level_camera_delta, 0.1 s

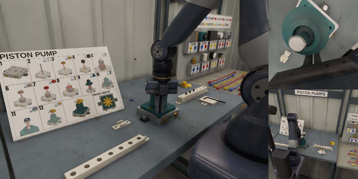R 100 297 592, 0 100 0, 100 0 7, 8. Base. Camera 352, 0 34 94, 100 -1 0

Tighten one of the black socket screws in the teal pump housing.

R498499500500552500492 B500500500
